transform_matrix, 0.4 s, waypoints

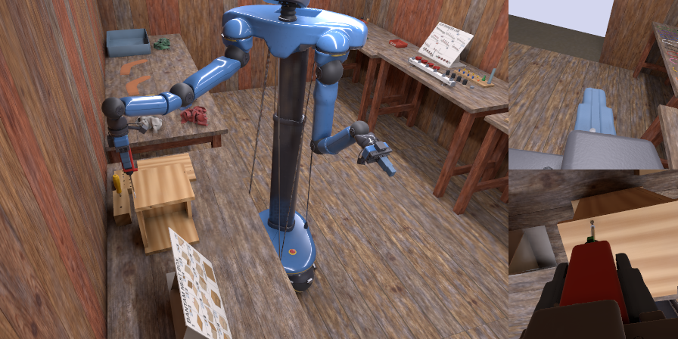R 727 -384 463, -1 1 -100, -75 -66 0, 46. L 401 554 470, 67 69 -27, 72 -70 0, 0. Base. Camera 1630 504 1300, -75 -30 -60, -38 92 2
right matrix: 0.664 -0.747 -0.014 0.727 -0.747 -0.665 0.013 -0.384 -0.019 0.002 -1.000 0.463; gripper: 0.046
left matrix: 0.188 0.716 0.672 0.401 0.190 -0.698 0.690 0.554 0.964 -0.002 -0.267 0.470; gripper: 0.000
base: 0.000 0.000 0.000

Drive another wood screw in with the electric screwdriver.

right matrix: 0.664 -0.747 -0.014 0.727 -0.747 -0.665 0.013 -0.383 -0.019 0.002 -1.000 0.458; gripper: 0.036
left matrix: 0.187 0.716 0.672 0.401 0.190 -0.698 0.690 0.554 0.964 -0.002 -0.267 0.470
